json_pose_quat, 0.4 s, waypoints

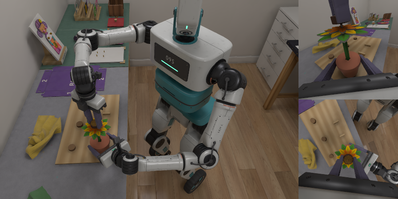R 507 -64 211, 0 0 -100, -32 95 0, 39. L 508 -67 66, 2 -91 -42, -100 -3 0, 91. Base. Camera 718 528 966, -45 -52 -72, -76 65 0
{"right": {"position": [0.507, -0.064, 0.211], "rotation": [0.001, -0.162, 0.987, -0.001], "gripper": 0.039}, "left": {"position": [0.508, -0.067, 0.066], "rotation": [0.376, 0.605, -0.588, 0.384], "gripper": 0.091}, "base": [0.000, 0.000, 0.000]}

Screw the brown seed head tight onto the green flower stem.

{"right": {"position": [0.507, -0.064, 0.202], "gripper": 0.035}, "left": {"gripper": 0.085}}
